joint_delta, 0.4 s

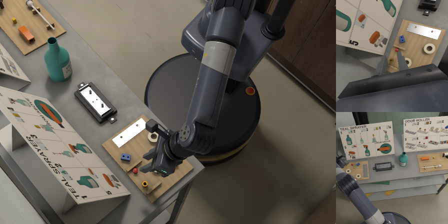R joints -22 52 60 -33 65 102, 651 116 894, 27 -43 -86, -91 -41 -9, 30. Torso joints 444. Camera 985 328 1917, -43 -22 -88, -59 81 8

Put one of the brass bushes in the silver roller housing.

R468634336440629546500
